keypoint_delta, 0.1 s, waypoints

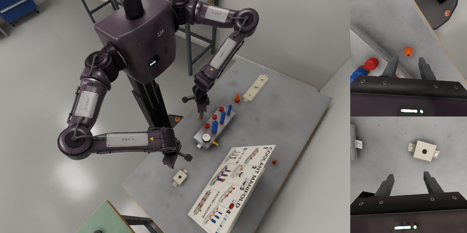R -107 876 275, 0 100 0, -38 0 -92, 68. L 44 911 575, 0 100 0, -6 0 100, 47. Base. Camera 1848, -10 85 51, 99 12 0

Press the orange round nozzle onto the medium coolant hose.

R500500501501500499501500499 L499516500502501501502501501
